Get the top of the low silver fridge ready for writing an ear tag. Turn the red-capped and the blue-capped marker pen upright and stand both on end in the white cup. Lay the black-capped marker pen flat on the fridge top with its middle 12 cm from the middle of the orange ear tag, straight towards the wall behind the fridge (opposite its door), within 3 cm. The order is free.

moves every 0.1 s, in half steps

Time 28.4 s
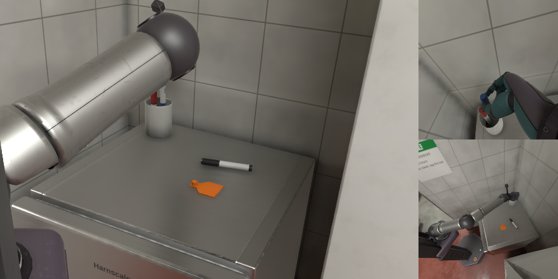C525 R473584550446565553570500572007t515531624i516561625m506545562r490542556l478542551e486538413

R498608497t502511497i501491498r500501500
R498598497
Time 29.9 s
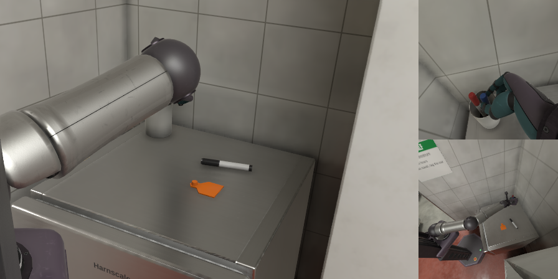C525 R473604550446565553570500572009t516530624i515563626m507545562r490543556l478542551e487548416

R501492495t500495500i500505500
R506484490t500484500i500516499m500499505r500498503l500498504
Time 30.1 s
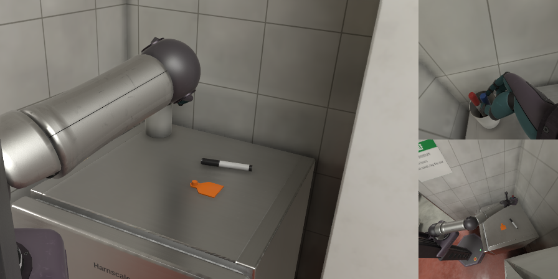C525 R473604549446565553570500572012t516528624i515565626m507545562r490543556l478542551e487547416

R512468481t500487501i500514500m500498507r500497504l500499503e512474484
R518454471i500509500m500500506r500498506l501498506e518462476
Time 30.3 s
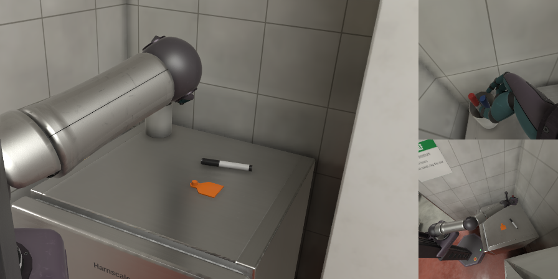C525 R474603549446565553570500572027t516518624i515576625m507544567r490541559l478540553e488546415

R520440456m500500506l501499502e524444463
R521432444m500500505l500500502e526430450
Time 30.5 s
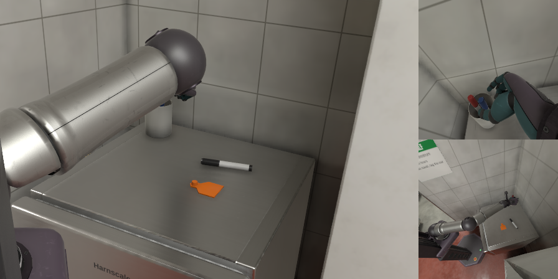C525 R476599546446565553570500572031t516515625i515578625m507544570r490540562l479539556e489542412

R517430434r500500502l500500502e525422444
R513436430r500500502e521424441
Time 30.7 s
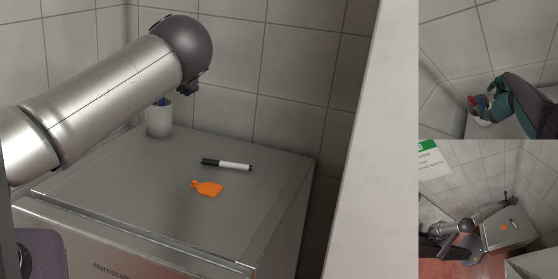C525 R477593541446565553570500571031t516515625i515578625m507544573r490540563l478540556e491536408

R506450439m500500501r500500502e515438450
R502464452r500500502l500500502e510454462
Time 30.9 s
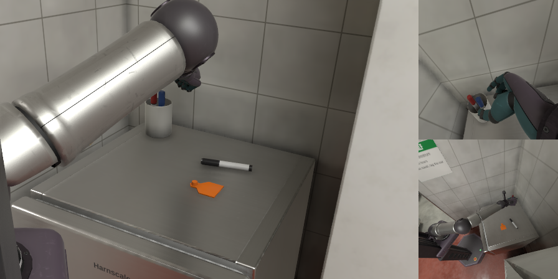C525 R478589536446565553570500571031t516515625i515578625m506544574r490540564l478539558e493530404

R499480470r500500502e506474478
R500490484e505488488
